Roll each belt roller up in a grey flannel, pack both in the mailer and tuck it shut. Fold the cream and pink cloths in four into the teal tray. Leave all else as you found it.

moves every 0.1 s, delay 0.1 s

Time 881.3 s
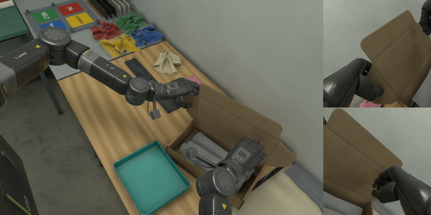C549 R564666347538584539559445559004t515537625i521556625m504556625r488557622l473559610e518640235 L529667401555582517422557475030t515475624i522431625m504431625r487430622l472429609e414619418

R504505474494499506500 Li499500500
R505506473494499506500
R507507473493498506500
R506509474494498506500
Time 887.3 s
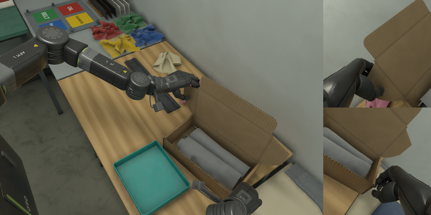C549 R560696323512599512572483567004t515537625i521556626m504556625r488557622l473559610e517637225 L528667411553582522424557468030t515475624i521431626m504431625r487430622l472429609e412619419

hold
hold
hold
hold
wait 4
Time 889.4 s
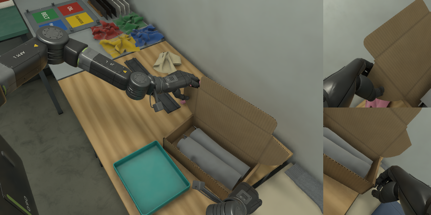C549 R560696323513599512572483567004t515537625i521556626m504556625r488557622l473559610e517637225 L528667411553582522425557468030t515475624i521431626m504431625r487430622l472429609e412619419

hold
hold
hold
hold
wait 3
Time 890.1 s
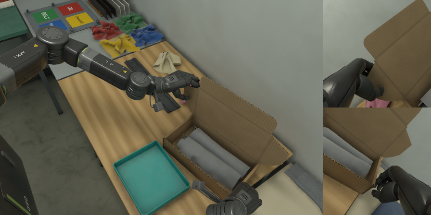C549 R560696323513599512572483567004t515537625i521556626m504556625r488557622l473559610e517637225 L528667411553582522424557468030t515475624i521431626m504431625r487430622l472429609e412619419

hold
hold
hold
hold
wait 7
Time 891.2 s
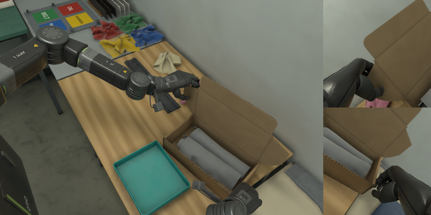C549 R560696323512599512572483567004t515537625i521556626m504556625r488557622l473559610e517637225 L528667411553582522425557468030t515475624i521431626m504431625r487430622l472429609e412619419

hold
hold
hold
hold
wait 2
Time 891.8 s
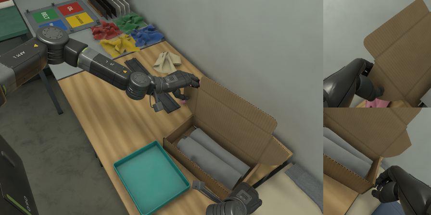C549 R560696323513599512572483567004t515537625i521556626m504556625r488557622l473559610e517637225 L528667411553582522425557468030t515475624i521431626m504431625r487430622l472429609e412619419

hold
hold
hold
hold
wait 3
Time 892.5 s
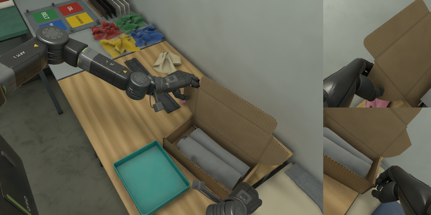C549 R560696323513599512572483567004t515537625i521556626m504556625r488557622l473559610e517637225 L528667411553582522425557468030t515475624i521431626m504431625r487430622l472429609e412619419

hold
hold
R498499500 L499498501
R497499500500501500500 L500498502
R496498501 L501498503500499500500
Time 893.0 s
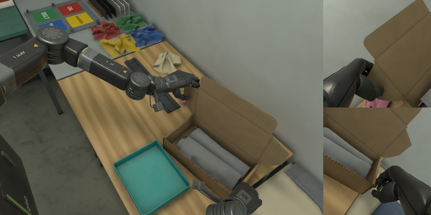C549 R560696323513599512572483567004t515537625i521556626m504556625r488557622l473559610e517637225 L528667412553582522424557468030t515475624i521431626m504431625r487430622l472429609e412619419

R495498501500501500500 L502499503
R494499501500501499500 L502499504500499500500
R494499501500502499500 L502499504500499500500
R493499502500502500500 L502498505500498499500
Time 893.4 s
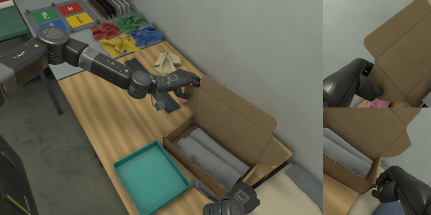C549 R558696323513598511573483566004t515537625i521556626m504556625r488557622l473559610e517638225 L529667413552582523425557467030t515475624i521431626m504431625r487430622l472429609e413619418

R493498502 L502498505
R493498502500502500500 L503499505500499500500
R493499501 L503499505501499500500
R493499501500502500500i501500499 L503498506501498500500
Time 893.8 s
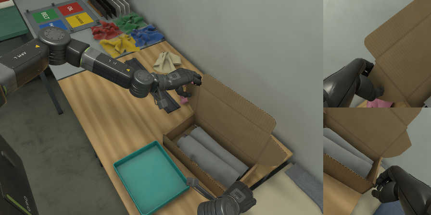C549 R556696324513598511575483564004t515537625i521556626m504556625r488557622l473559610e516639226 L531667415552582524426557466030t515476624i521431626m504431625r487430622l472429609e414619418

R493499501 L502498506500498500500
R493499502500502500500 L502498506
R493499501 L502499505500499500500
R493499501500502500500 L503499505500498499500
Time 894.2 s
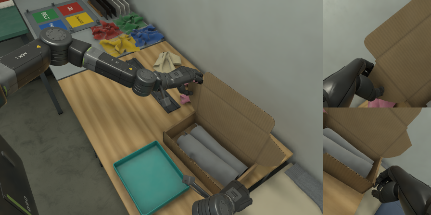C549 R553696324513599511577483562004t515537625i522556625m504556625r488557622l473559610e516640226 L532666418552582525426557464030t515476624i521431626m504431625r487430622l472429609e415619417

R494499501i500500501 L502499504
R495499501499501499500 L501499504500499500500
R495499501 L501499503e503496499
R496499501500501500500i499499500 L501498502500499500500
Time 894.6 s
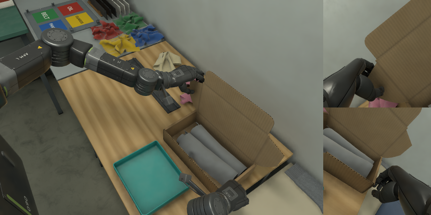C549 R551696325514598510578483560004t515537625i522557626m504556625r488557622l473559610e516641227 L533666420551582526427558463030t515476624i521431626m504431625r487430622l472429609e417619417

R497499501 L501498502
hold
hold
hold
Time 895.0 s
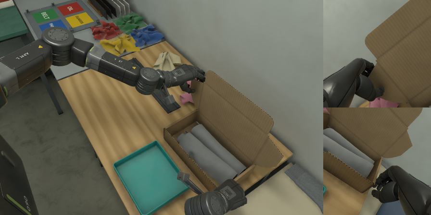C549 R551696325514599510578483560004t515537625i521556626m504556625r488557622l473559610e516641227 L534666421551582527427558462030t515476624i521431626m504431625r487430622l472429609e417619417

hold
hold
L498499500
hold
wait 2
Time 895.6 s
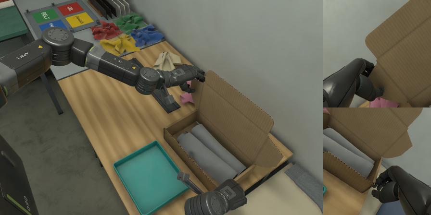C549 R551696325514599510578483560004t515537625i521556626m504556625r488557622l473559610e516641227 L534666421551582527428558462030t515476624i521431626m504431625r487430622l472429609e417619417

hold
hold
hold
hold
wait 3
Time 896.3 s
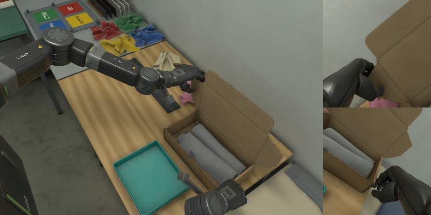C549 R551696325514598510578483560004t515537625i521556626m504556625r488557622l473559610e516641227 L534666421551582527427558462030t515476624i521431626m504431625r487430622l472429609e417619417

hold
hold
hold
hold
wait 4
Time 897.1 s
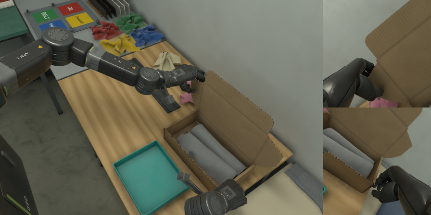C549 R551696325514599510578483560004t515537625i521556626m504556625r488557622l473559610e516641227 L534666421551582527427558462030t515476624i521431626m504431625r487430622l472429609e417619417

hold
hold
hold
hold
hold
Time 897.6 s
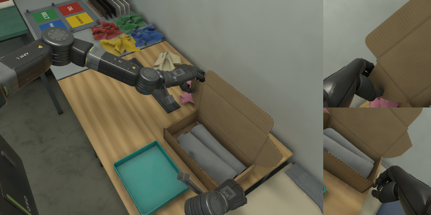C549 R551696325514599510578483560004t515537625i521556626m504556625r488557622l473559610e516641227 L534666421551582527427558462030t515476624i521431626m504431625r487430622l472429609e417619417

hold
hold
hold
hold
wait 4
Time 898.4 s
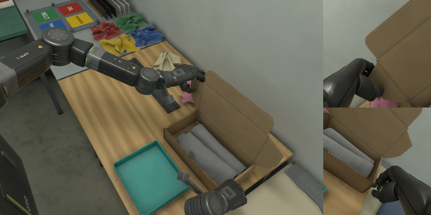C549 R551696325514599510578483560004t515537625i521556626m504556625r488557622l473559610e516641227 L534666421551582527427558462030t515476624i521431626m504431625r487430622l472429609e417619417

hold
hold
hold
hold
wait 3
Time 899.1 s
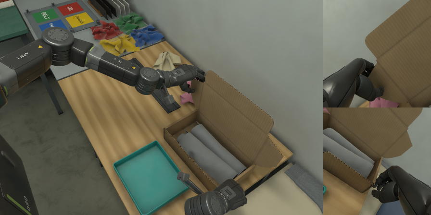C549 R551696325514599510578483560004t515537625i521556626m504556625r488557622l473559610e516641227 L534666421551582527427558462030t515476624i521431626m504431625r487430622l472429609e417619417

hold
hold
hold
hold
hold
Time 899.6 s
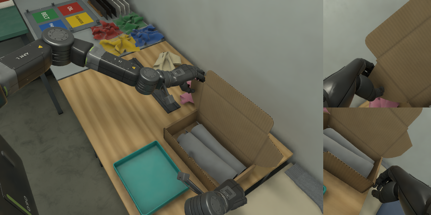C549 R551696325514599510578483560004t515537625i521556626m504556625r488557622l473559610e516641227 L534666421551582527427558462030t515476624i521431626m504431625r487430622l472429609e417619417

hold
hold
hold
hold
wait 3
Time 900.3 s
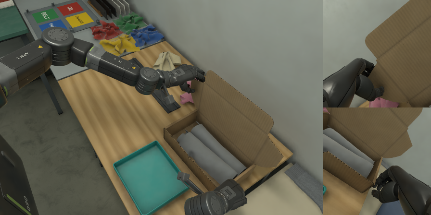C549 R551696325514599510578483560004t515537625i521556626m504556625r488557622l473559610e516641227 L534666421551582527427558462030t515476624i521431626m504431625r487430622l472429609e417619417

hold
hold
hold
hold
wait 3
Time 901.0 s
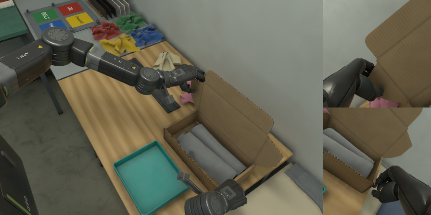C549 R551696325514599510578483560004t515537625i521556626m504556625r488557622l473559610e516641227 L534666421551582527427558462030t515476624i521431626m504431625r487430622l472429609e417619417

hold
hold
hold
hold
hold
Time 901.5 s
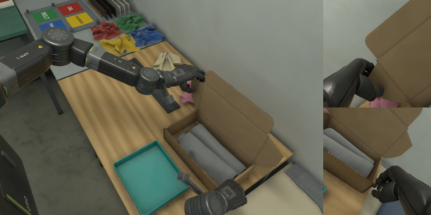C549 R551696325514598510578483560004t515537625i521556626m504556625r488557622l473559610e516641227 L534666421551582527427558462030t515476624i521431626m504431625r487430622l472429609e417619417

hold
hold
hold
hold
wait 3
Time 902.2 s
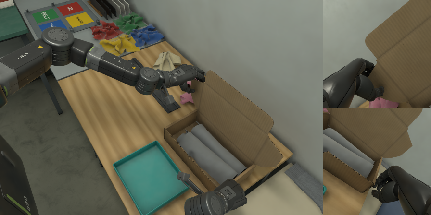C549 R551696325514599510578483560004t515537625i521556626m504556625r488557622l473559610e516641227 L534666421551582527427558462030t515476624i521431626m504431625r487430622l472429609e417619417

hold
hold
hold
hold
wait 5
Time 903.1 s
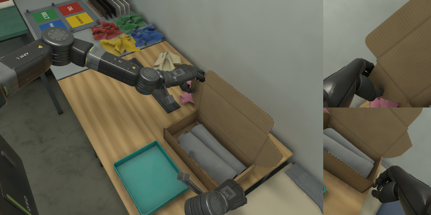C549 R551696325514599510578483560004t515537625i521556626m504556625r488557622l473559610e516641227 L534666421551582527427558462030t515476624i521431626m504431625r487430622l472429609e417619417

hold
hold
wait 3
R500493498501499499500
R500487497501499498500
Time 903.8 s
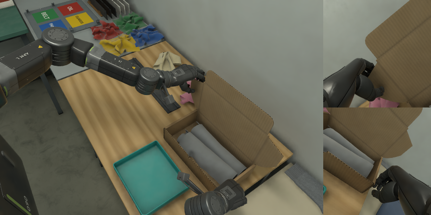C549 R551695325514598511578482560004t515537625i521556626m504556625r488557622l473559610e516640227 L534666421551582527427558462030t515476624i521431626m504431625r487430622l472429609e417619417

R501481496502498497500
R502478496503497497500
R503477496503496497500
R502478498503496496500
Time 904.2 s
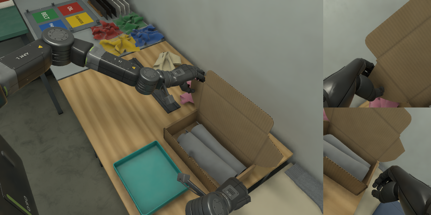C549 R552687324518597515575477562004t515537625i521556626m504556625r488557622l473559610e516637223 L534666421551582527428558462030t515476624i521431626m504431625r487430622l472429609e417619417

R500481504505496496500
R498483511506495495500e502495500
R496484520506494494500e503500507
R494483529507493493500e503506514 L499498500
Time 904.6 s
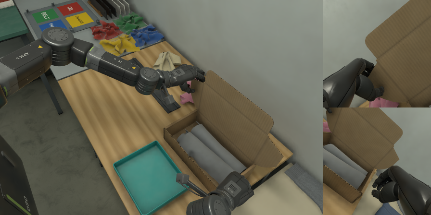C549 R552680328524594523568467565004t515537625i521556626m504556625r488557622l473559610e516636222 L534666421551582527427558462030t515476624i521431626m504431625r487430622l472429609e417619417

R492485537508493492500e502512520
R490485542509493492500e502513525
R489485544509493492500e502514529
R490486545509493492500e501514530
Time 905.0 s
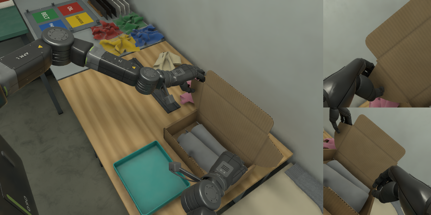C549 R549674346531588537557452567004t515537625i521556626m504556625r488557622l473559610e517641232 L534666421551582527427558462030t515476624i521431626m504431625r487430622l472429609e417619417

R490487543508493493500
R490488541508493494500
R491489538507494495500
R491489537507494496500 L498499500499500501500
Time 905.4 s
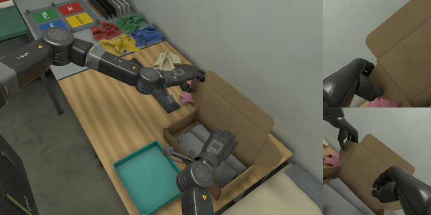C549 R545669364534580549545440566004t515537625i521556626m504556625r488557622l473559610e517646245 L534666421551582527427558462030t515476624i521431626m504431625r487430622l472429609e417619417

R490489538506494496500 L497499501498500503500
R489489539506494496500e496505531 L496498501498501504500
R490489537506494496500e496503531 L495498501498501505500
R491491533505495497500 L495498501498500505500
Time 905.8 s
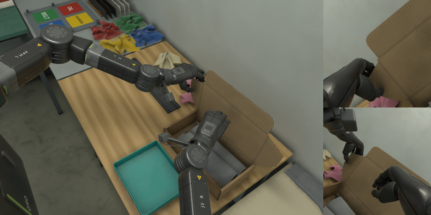C549 R542665381533574559536433564004t515537625i521556626m504556625r488557622l473559610e515648257 L532666421547585524424553461030t515476624i521431626m504431625r487430622l472429609e417616417

R494493527504496498500 L495498501498500505500
R497494521 L495499500498500504500
R500497514502499499500 L495498500498500503500
R501498510 L495499500498500503500
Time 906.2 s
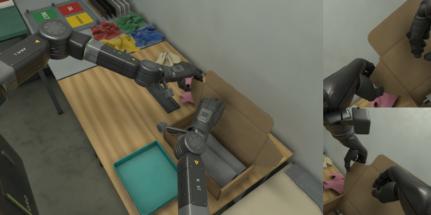C549 R540663391532571563532430563004t515537625i521556626m504556625r488557622l473559610e514649266 L530666422542588521421547460030t515476624i521431626m504431625r487430622l472429609e416613418

R502499507 L494498500499500503500
R503498506 L493499499499500503500
R502499504 L494499500499500502500
R502499502 L495499500
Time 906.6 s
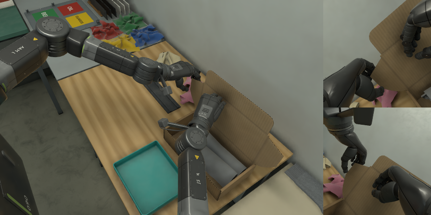C549 R541663394532571563532429563004t515537625i521556626m504556625r488557622l473559610e513648269 L528667422538590520420543459030t515476624i521431626m504431625r487430622l472429609e415611418

L497498499500500501500
hold
hold
hold
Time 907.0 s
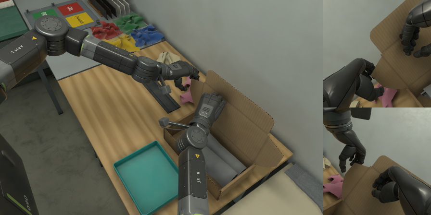C549 R542663394532571563532429563004t515537625i521556626m504556625r488557621l473559610e513648270 L527667423538591520419542459030t515476624i521431626m504431625r487430622l472429609e415610419

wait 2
R500499498 L501498498
hold
L500499498
hold
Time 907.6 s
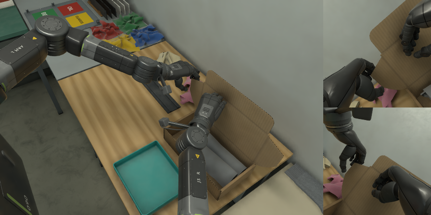C549 R542663394532571563532429563004t515537625i521556626m504556625r488557621l473559610e513648269 L528666422538591520419542459030t515476624i521431626m504431625r487430622l472429609e415610418

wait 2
Rr499501500
hold
L498498498500501500500
L497498497500503500500
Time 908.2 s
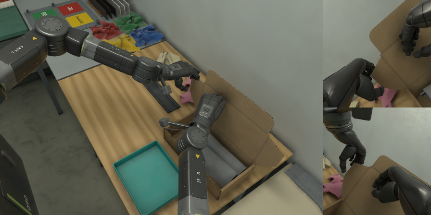C549 R542663394532571563532429563004t515537625i521556626m504556625r487557621l473559610e513648269 L527666422538591519419542459030t515476624i521431626m504431625r487430622l472429609e415610418

Rr500501501 L495498497500504500500
L494499496500504500500
L493499496500504499500
L493499496500505499500
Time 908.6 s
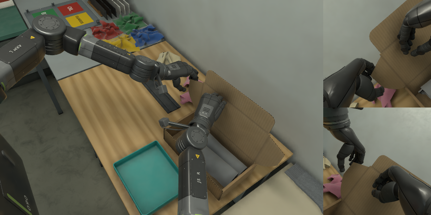C549 R542663394532571563532429563004t515537625i521556626m504556625r487557622l473559610e513648269 L525666421539591517417542464030t515476624i521430626m504431625r487430622l472429609e412610420

Rr500501500 L494499496500505500500i499501499
L494498495500504500500i499502499e495495502
Rr501501500 L494499494500504500500
L495499494500504500500
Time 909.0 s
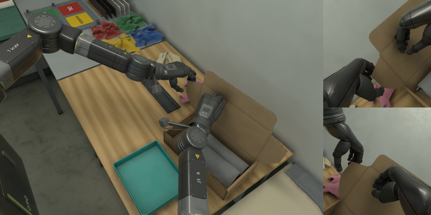C549 R542663394532571563532429563004t515537625i521556626m504556625r488557622l473559610e513649269 L523667420540590514415543469030t515476624i520430625m504431625r487430622l472429609e409609421

L496498494500504500500
L495499493500504500500i501502500
Rr499502501 L495499492500505500500
L496499492500505500500
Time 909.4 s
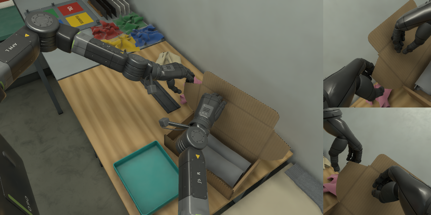C549 R542663394532571563532429563004t515537625i521556626m504556625r488556621l473559610e513649269 L521666418541591512413542474030t515476624i521431625m504431625r487430622l472429609e407608421

L497499491500505500500
Rm501501501 L498499491501505500500
L498499492501504500500i501500501
L499499493500503500500
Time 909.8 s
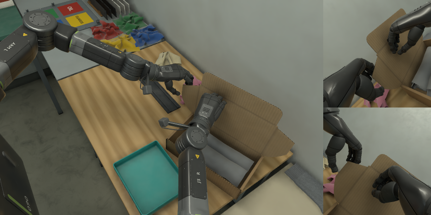C549 R542663394532570563532429563003t515537625i521556626m504555625r487557622l473559610e513649269 L520666415542591509412543479030t515476624i521431625m504431625r487430622l472429609e406608422

L499499495500502500500
Rm500503501r500501500
hold
Rr500500499 L500499499
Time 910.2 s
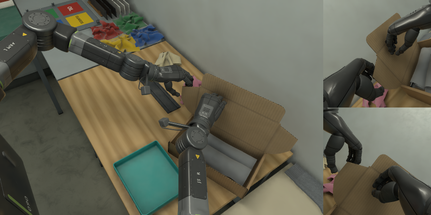C549 R542663394532570563532429563003t515537625i521556626m505555625r487558622l473559610e513649269 L520666414542591508412542481030t515476624i521430626m504431625r487430622l472429609e405608422

Rr500499499 Li500501499
Rm499503501r500499500
Li500501499
hold
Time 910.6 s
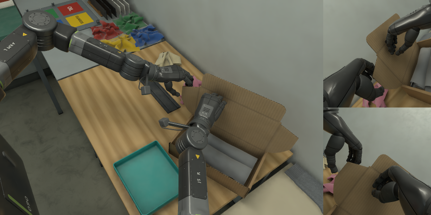C549 R542663394532571563532429563004t515537625i521556626m504556625r487557622l473559610e513649269 L520666414542591508412542481030t515476624i521431625m504431625r487430622l472429609e405608422

hold
hold
hold
Rm500503501
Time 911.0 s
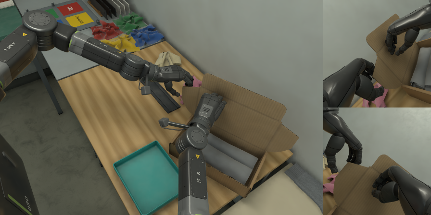C549 R542663394532571563532429563004t515537625i521556626m504556625r487557622l473559610e513649269 L520666414542591508412542481030t515476624i521431625m504431625r487430622l472429609e405608422

Li500500501
hold
Rm500502500
Rm500502500
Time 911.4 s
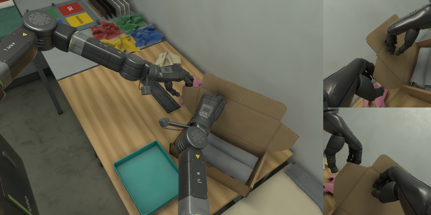C549 R542663394532571563532429563004t515537625i521556626m504557626r487557622l473559610e513649269 L520666414542591508412542481030t515476624i521430626m504431625r487430622l472429609e405608422

hold
hold
hold
Li499501499
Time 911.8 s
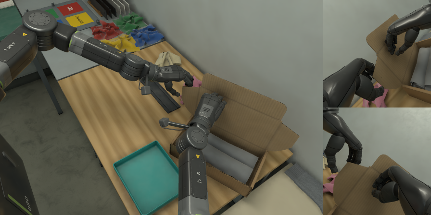C549 R542663394532571563532429563004t515537625i521556626m504557625r487557622l473559610e513649269 L520666414542591508412542481030t515476624i521431626m504431625r487430622l472429609e405608422

Rm500501501
hold
hold
Li501500500
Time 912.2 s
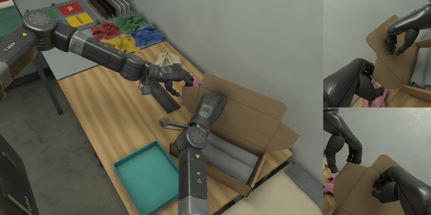C549 R542663394532571563532429563004t515537625i521556626m504557626r487557622l473559610e513649269 L520666414542591508412542481030t515476624i520431625m504431625r487430622l472429609e405608422

hold
hold
Rm501500500
Rm500499500
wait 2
Rm500501500
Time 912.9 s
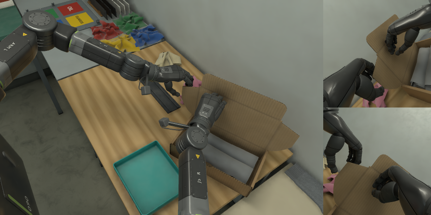C549 R542663394532571563532429563004t515537625i521556626m504556625r487557622l473559610e513649269 L520666414542591508412542481030t515476624i521431625m504431625r487430622l472429609e405608422

hold
Li500500501
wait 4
Li500501499
hold
hold
